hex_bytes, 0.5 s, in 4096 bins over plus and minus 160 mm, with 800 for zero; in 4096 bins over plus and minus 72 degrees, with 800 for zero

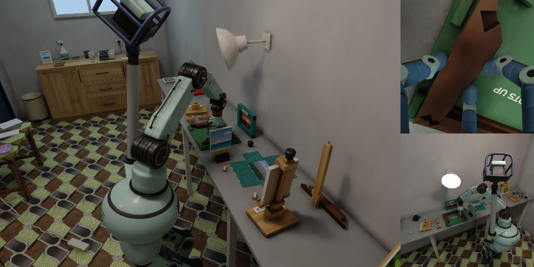R 63 810 1368, -6 100 -4, -29 2 96, 40, tips 0 -34 147, 20 16 145, -20 16 144. Base. Camera 1655, -2 49 87, 100 4 0

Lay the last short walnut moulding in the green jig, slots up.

8267EC88A80478F7F3D1D800800800800800800800800800800800800
